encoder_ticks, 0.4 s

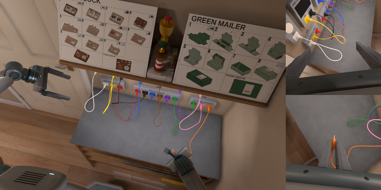R joints -15 65 6 140 49 -79 -14, 439 -413 141, 46 4 -89, 75 -56 36, 11. L joints 60 62 -42 114 102 -70 -22, 590 238 367, 28 -68 -68, -92 -38 0, 128. Torso joints 766. Base. Camera 81 -250 1285, 52 8 -85, 21 -98 4
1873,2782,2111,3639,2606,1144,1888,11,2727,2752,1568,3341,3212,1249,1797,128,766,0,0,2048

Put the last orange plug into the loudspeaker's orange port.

1828,2779,2214,3661,2482,1054,2022,0,2728,2751,1568,3341,3211,1249,1798,128,766,0,0,2048
